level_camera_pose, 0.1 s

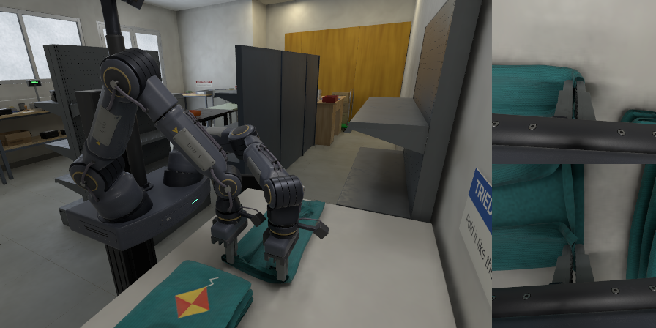R -53 476 592, 0 100 0, -46 0 -89, 4. L 76 475 525, 0 100 0, -46 0 -89, 4. Base. Camera 1302, -1 33 94, 100 3 0
R487619398500600500454500411004 L519619381500600500454500411004 B500500500

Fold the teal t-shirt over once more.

R486619397500600500454500411006 L518619380500600500454500411000
